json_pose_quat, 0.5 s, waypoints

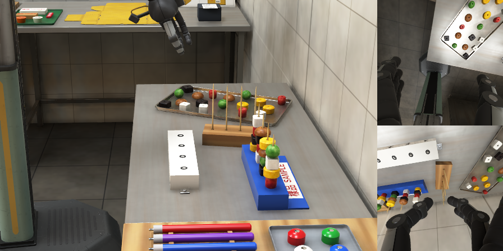R 407 -540 289, 39 -4 -92, 20 98 5, 24, tips 0 -22 145, 23 104 128, 0 20 147, -23 33 146. L 483 -55 404, 0 0 -100, 0 -100 0, 126, tips 0 76 145, 23 -74 147, 0 -74 147, -23 -74 147. Base. Camera 111 -2166 717, 18 91 -37, 98 -19 0
{"right": {"position": [0.407, -0.540, 0.289], "rotation": [0.202, 0.104, 0.974, 0.003], "gripper": 0.024, "thumb": [0.000, -0.022, 0.145], "index": [0.023, 0.104, 0.128], "middle": [0.000, 0.020, 0.147], "ring": [-0.023, 0.033, 0.146]}, "left": {"position": [0.483, -0.055, 0.404], "rotation": [0.001, -1.000, 0.000, 0.001], "gripper": 0.126, "thumb": [0.000, 0.076, 0.145], "index": [0.023, -0.074, 0.147], "middle": [0.000, -0.074, 0.147], "ring": [-0.023, -0.074, 0.147]}, "base": [0.000, 0.000, 0.000]}

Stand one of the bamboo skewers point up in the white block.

{"right": {"position": [0.466, -0.522, 0.280], "rotation": [0.289, 0.130, 0.949, -0.003], "index": [0.023, 0.103, 0.128], "ring": [-0.023, 0.033, 0.147]}}
